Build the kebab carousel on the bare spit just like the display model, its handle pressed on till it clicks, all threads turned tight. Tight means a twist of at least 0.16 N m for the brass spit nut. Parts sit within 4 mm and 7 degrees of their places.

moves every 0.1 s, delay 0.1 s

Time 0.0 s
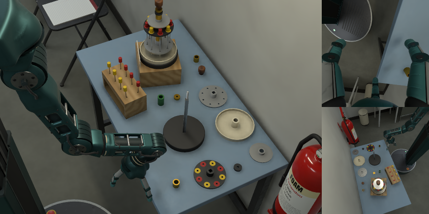C552 R483862449500600500599500512148t500416653i573542653m427542653e441778439

hold
R501499498500503500500t500506500i495497500m505497500
R502498495500508499500t500512500i490494500m510494500
R504496491499514498500t500511500i490494500m510494500
R505495487499519497500t500509500i491495500m509495500
R507494484500524497500t500506500i491495500m509495500
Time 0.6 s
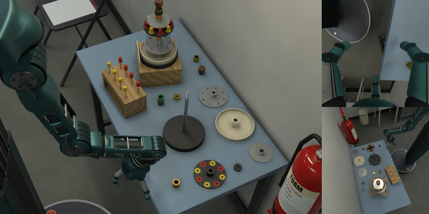C552 R484861446502600499600498498128t500427653i563536653m438536653e440778438

R508492482500527497500t500505500i491495500m509495500
R508491481500529497500t500505500i491495500m509495500
R507490480500530497500t500507500i491495500m509495500
R507489480501530497500t500508500i491495500m509495500
R507487481501530498500t500508500i490494500m510494500
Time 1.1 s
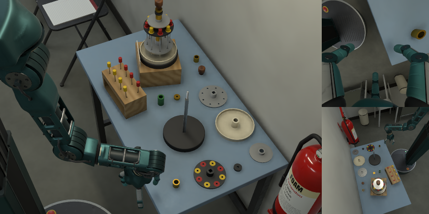C552 R488857436506600497586493449102t500437653i550529653m450529653e437779435

R507486481501530499500t500508500i490494500m510494500
R507485480501530499500t500508500i490494500m510494500
R507483479502530499500t500508500i490494500m510494500
R507482479502530500500t500508500i489494500m511494500
R507480479501530501500t500511500i490494500m510494500
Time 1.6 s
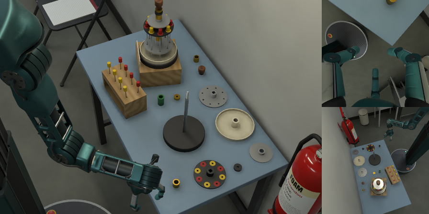C552 R491848426506600497546494411071t500450653i535520653m465520653e434779432

R508479479501530501500t500512500i495497500m505497500
R507477479501529501500t500513500i496498500m504498500
R507476478501529501500t500506499i498499499m502499499
R505474477501530501500t500508498i488493496m512493496
R504473477501530501500t500503500i499499500m501499500
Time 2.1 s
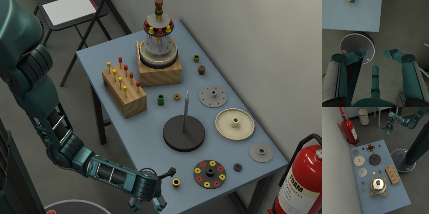C552 R495837414502600497494497400048t500465652i527515652m473515652e434779429

R503474478501527501500t500506499i494497498m506497498
R503477480501524501500t500514496i487492494m513492494
R502482484501519501500t500501500i504502501m496502501
R502486489501513501500
R501491493500508501500
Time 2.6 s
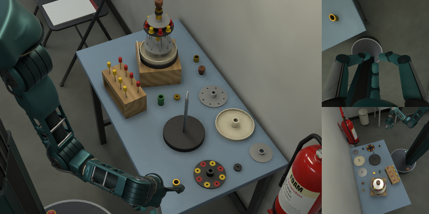C552 R496825404500600499452499412028t500475651i518511650m482511650e435779427

Rt500497501
R499500500500501500500
hold
R500500500
B500500502
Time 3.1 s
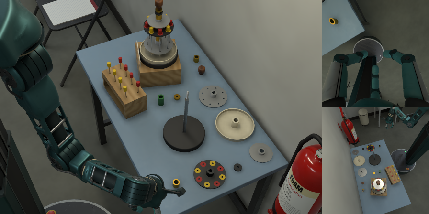C552 R496823403499600499448499415044t500470652i526515652m474515652e435779426

B500500507
B500500515
B500500523
R500500501 B500500531
B500500538
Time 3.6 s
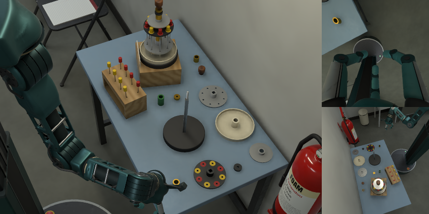C552 R498823408499600499452499412044t500470652i526515652m474515652e435779427

B500500545
B500500551
B500500557
R500500501500499500500 B500500563
B500500568
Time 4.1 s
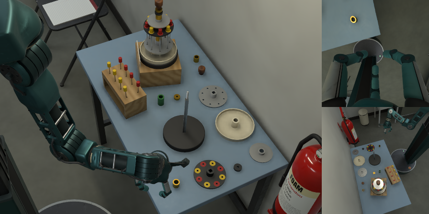C552 R501823425499600499469499405044t500470652i526515652m474515652e436779433

B500500572
B500500576
B500500580
B500500583
B500500585
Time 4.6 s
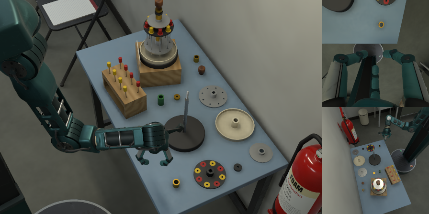C552 R499823453500600499497499400044t500470652i526515652m474515652e435779442

B500500586
B500500587
B500500588
B500500587
B500500586
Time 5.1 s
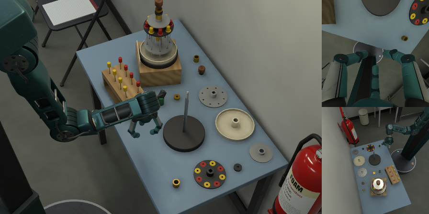C552 R488823482500600499528499404044t500470652i526515652m474515652e430779452

B500500583
B500500580
B500500577
B500500574
B500500570
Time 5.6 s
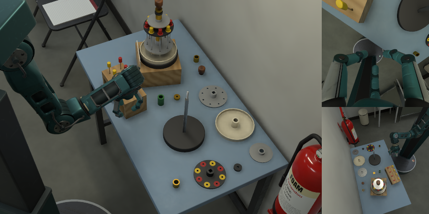C552 R470823505500600499555499416044t500470652i526515652m474515652e424779460

B500500564
B500500558
B500500551
B500500545
B500500539
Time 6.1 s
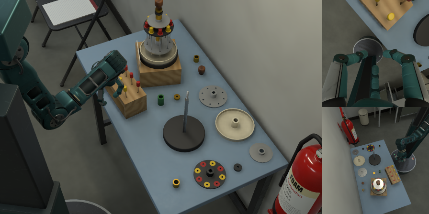C552 R453823518501600499572499430044t500470652i526515652m474515652e417779464

B500500532
B500500524
R501500499 B500500516
R501500499500501500500 B500500509
B502500501
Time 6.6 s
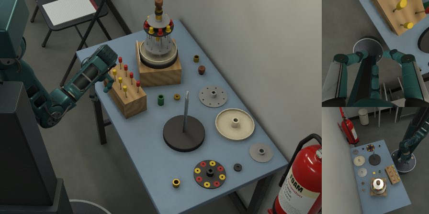C552 R445823523501600499578499437044t500470652i526515652m474515652e414779465

B508500490
B516500479
B526499468
R501501503 B534499458
B542498449
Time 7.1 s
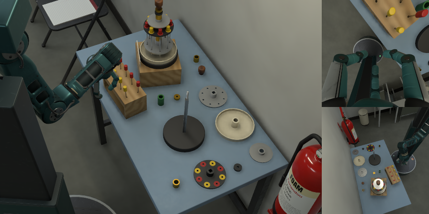C552 R451823527501600499573499432044t500470652i526515652m474515652e415779471

B549497440
B555497433
R502501500 B559496429
B563496424
B566495419
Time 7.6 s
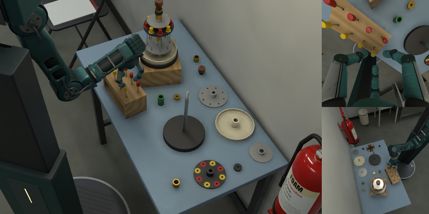C552 R478823542501600499553499415044t500470652i526515652m474515652e430779498

R501500501 B568495418
B569495417
B568495420
B565495421
B561495426
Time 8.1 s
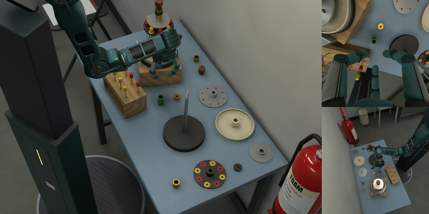C552 R510823549500600498528498404044t500470652i526515652m474515652e449779518

B557496432
B551496440
B545497447
B538498456
B530498466
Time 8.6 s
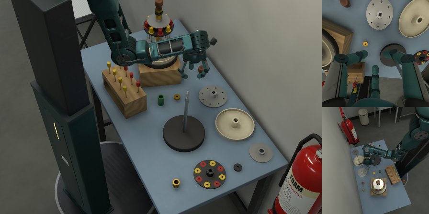C552 R537823548499600499505499400044t500470652i526515652m474515652e472779532

B521499475
R498499499 B512499486
R497499500
hold
hold
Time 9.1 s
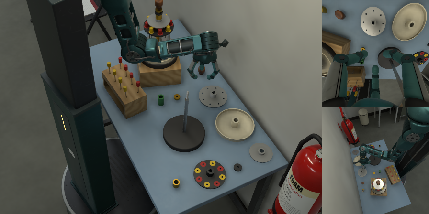C552 R545823548499600499499499400044t500470652i526515652m474515652e480779536

hold
hold
hold
R501500500
hold
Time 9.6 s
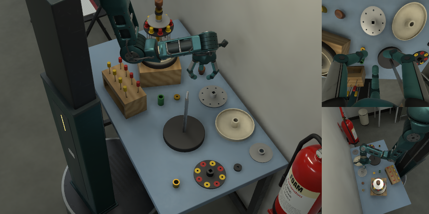C552 R544823547500600499499499400044t500470652i526515652m474515652e480779536

hold
hold
B500500500
R500504500e500503500
R500509500e500509500
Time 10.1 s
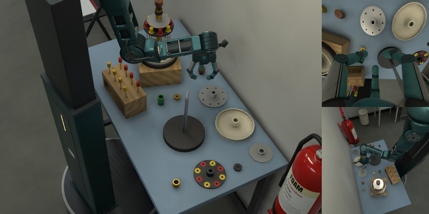C552 R544823547500600499498499400044t500470652i526515652m474515652e480779536

R500512500e500513500
R500509500e500511500
R500504500
hold
hold
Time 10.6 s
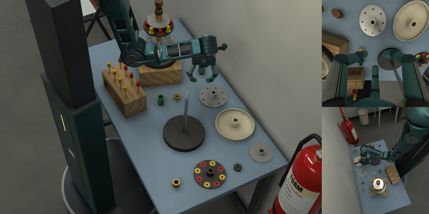C552 R544827547500600499498499400044t500470652i526515652m474515652e480783536

R505503496500506500500
R512506492500512500500
R519510487500519500500
R524513484500524500500
R528515480501529500500
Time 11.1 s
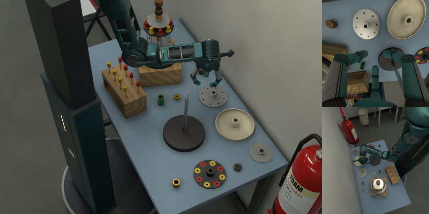C552 R550830543499600499478499402044t500470652i526515652m474515652e482782535

R529516479501531499500
R530517478500532499500
R529517479499533499500
R529516479499533499500
R528515480499533499500
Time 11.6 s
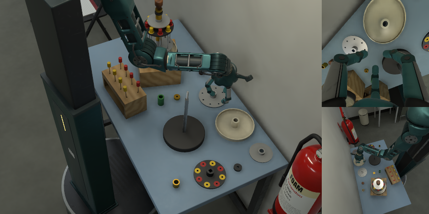C552 R565839532498600500429499430044t500470652i526515652m474515652e488781533

R527514481499533499500
R525514482499532499500
R522515485499529498500
R518516488499525498500
R512517492500518499500
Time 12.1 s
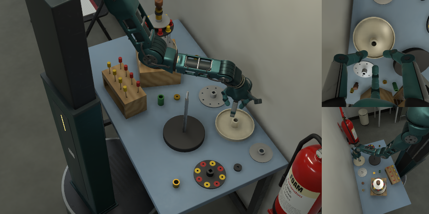C552 R578847523499600500402499479044t500470652i526515652m474515652e497777531

R507517495500511499500
R503511498
hold
hold
hold
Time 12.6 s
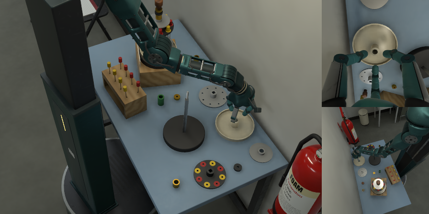C552 R581853521500600501400500492044t500470652i526515652m474515652e501775531

R500510501
R501520501
R501524501
R501522501t500502500i498499500m502499500
R500518500t500504500i496498500m504498500
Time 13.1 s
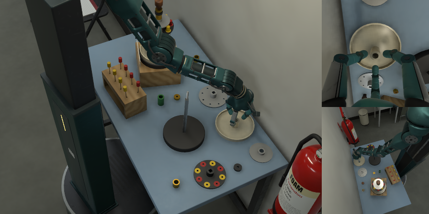C552 R581861521500600500400500492044t500470652i526515652m474515652e504774530

R500513500t500504500
R499508500t500504500i496498500m504498500
Rt500504500i496498500m504498500
Rt500504500i496498500m504498500
Rt500504500i496498500m504498500
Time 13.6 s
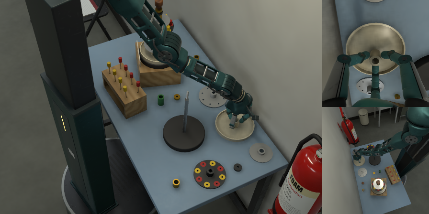C552 R581865521500600500400500492031t500476652i521512652m479512652e509771529

Rt500504500i496497500m504497500
Rt500504500i499500500m504497500
Rt500499500m502499500
Rt500505498i492496497m506496497
R500499500t500509496i487492494m511494494
R500491500t500510496i487492494m511494494
R500481500
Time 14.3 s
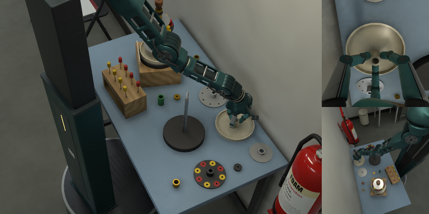C552 R581865521500600500400500492024t500479652i518511653m483510652e509771529

R498469498500499499500t500511495i487492493m512493494
R493460496t500510495i488492493m511494494
R488451494501498500500t500511495i486491492m513493493
R485444492502496500500t500512494i485491491m514492492
R483441491501496500500t500513494i484490491m515491492
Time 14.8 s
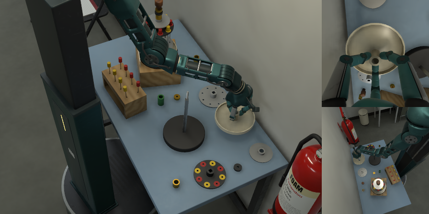C552 R578849520501600501400501490023t500479652i518510652m484509652e497777531

R481441491501496500500
R480440491501496501500
R480441491501497501500
R478442492500497502500
R475443492
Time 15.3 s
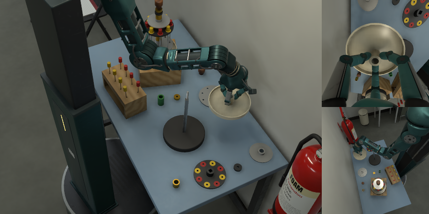C552 R568818515501600503401502484023t500480652i517510652m484509652e489780530

R470447491499499501500
R463453491
R453465491499500500500
R446477492499501500500i485490492m514491492
R447490495i485490492m514491492
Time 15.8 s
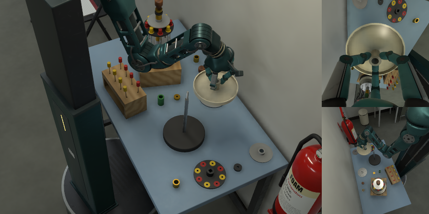C552 R550793511501600501402501482023t500480652i517510652m484509652e487780527

R454499497500501501500i485490492m514491492
R467506498i485490492m514491492
R480509499i485490492m514491492
R491506499499500501500i485489492m514491492
Ri485489492m514491492
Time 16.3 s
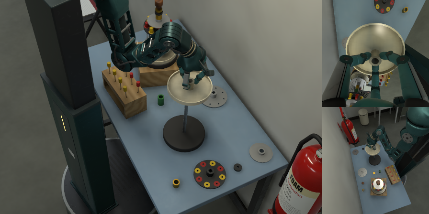C552 R529793510501600501401501484023t500480652i518510652m484509652e473784531

R501500500500500501500i485489491m514491492
Ri485489491m514491492
R500499500i485489491m514491492
Ri485489491m514491492
R499502500499500499500i485489492m514491492
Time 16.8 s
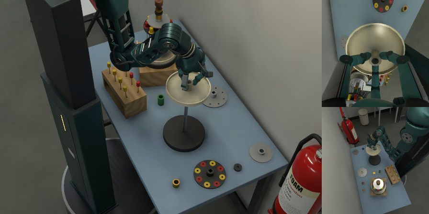C552 R528794509500600500401500484023t500480652i517510652m484509652e473784532

R499506500i485489492m514490492
R499508500i485489492m514490492
R500509500i485489491m514490492
R500513500i485489491m514490492
R500517500500500499500i485489491m514490492
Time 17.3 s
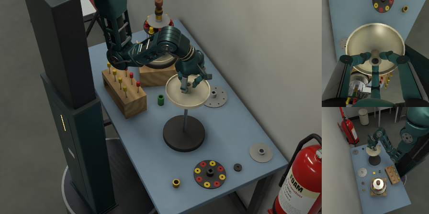C552 R528798509501600500401501484023t500480652i518510652m484509652e470784534

R499520501i485489491m514490492
R499520500i485489491m514490492
R499519500i486489491m514490492
R500518500i486488492m513490492
R500518500502500499500i486488492m513490492
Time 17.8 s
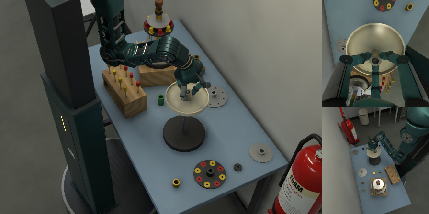C552 R528809509501600500401501484023t500480652i517510652m484509652e463784538

R500517499505500498500i486488492m513490492
R499514498509500497500i486488491m513490492
R499510498513500496500i486488491m513490492
R499509498516500494500i486488492m513490492
R499509497517500494500i486488492m513490492
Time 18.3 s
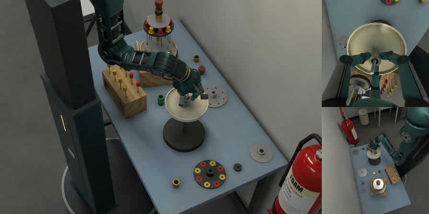C552 R528816509506599515402508485023t500479652i517510651m484509652e461784540

R499510497518500494500i487489493m513490492
R499512498517500494500i488489494m513490492
R499519498513500495500i489489494m513489492
R500526499509500497500t500515493i489489494m513489492
R500534500i489489495m513489492
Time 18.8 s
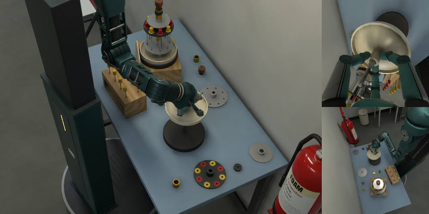C552 R528823508516590540403522489024t500477653i517510651m484509652e464784537

R500539501i489489495m513489492
R500542501i489489495m513488492
R500542501i489488494m513488492
R501540500i489488494m513488492
R500538500i489488494m512488492
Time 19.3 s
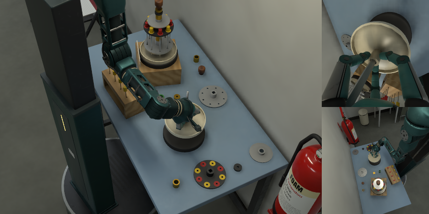C552 R528844508516589543403522490024t500478653i517510652m484509652e465784536

R500533501i488488493m512488492
R500526500i489488494m512488492
R500519501i489488493m512488492
R500515501t500512495i491491496m509491495
R500508501t500504499i497497499m503497499
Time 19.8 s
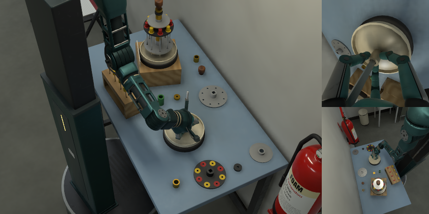C552 R528859508516589542403523489024t500478653i517510652m484510652e467784532

Rt500499500i501500500m500500499
Ri501501500m499500499
Rt500498499i502501500m499501499
Rt500498499i502501500m498501500
R501500500500500500500t500495499i505503500m495503500
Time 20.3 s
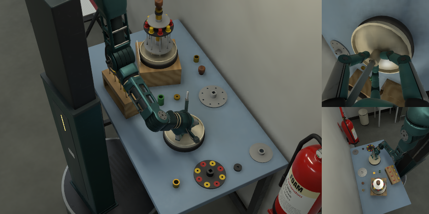C552 R528860509516589543403523490029t500475653i519511652m481511652e468784531

Rt500496500i505503500
Rt500499500
hold
Rt500501500
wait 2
R498493496m499500500
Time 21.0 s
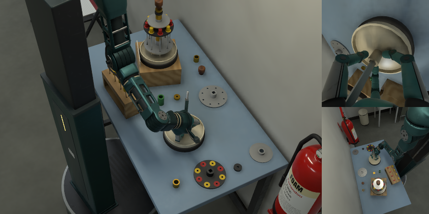C552 R528860508517589543403523490039t500472652i524514652m477514652e468784531

R497486491t500499500i501501500m498501500
R496483481
R499484473499498500500
R515483469497492501500t500499500
R535482472495486502500
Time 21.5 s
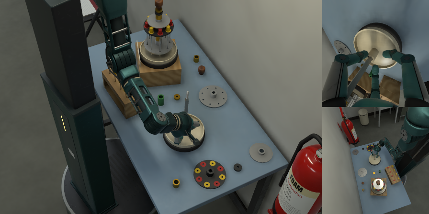C552 R527853500516589542404523487041t500471652i525515652m475515652e469784528

R550481489492480502500
R554483510489476502500
R546486534488475501500
R534489551488477500500
R521493561489479499500
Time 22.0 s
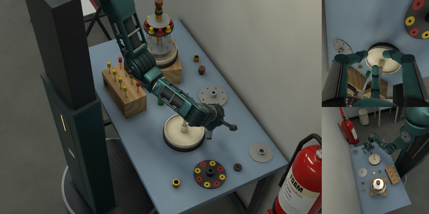C552 R552844506497596526418513444042t500471652i525515652m475515652e487779520

R514496564491480497500
R510499564492481496500
R508503564493481496500
R508507563493482496500
R508510562494482495500
